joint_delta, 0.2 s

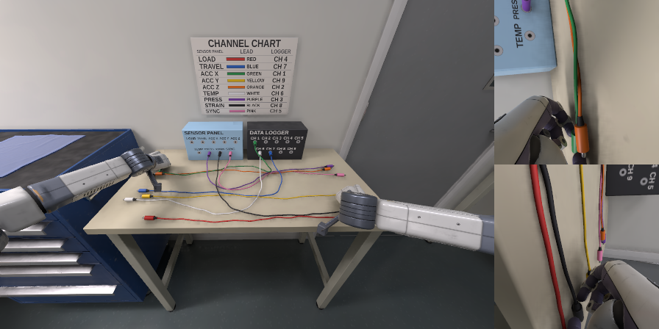R joints 90 64 -102 127 27 -94 43, 513 -370 2, 9 -74 -67, 99 12 0, 11, tips 17 28 106, 17 65 107, 6 44 74, -10 41 66, -21 40 59. L joints 85 53 -92 81 41 -45 -2, 737 407 3, 41 62 -67, -82 57 4, 11, tips 17 -29 106, 18 -66 108, 6 -43 74, -10 -41 66, -22 -39 59. Torso joints 553. Base. Head 0 34. Camera 138 0 434, 83 0 -55, 0 -100 0

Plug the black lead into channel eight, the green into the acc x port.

R499500499499499501500499t502500500i500500500m500500499r500500499l499500499 L490503508504474503536501t500500500i500500500m500500500r500500500l501500500 B500500500 E501501
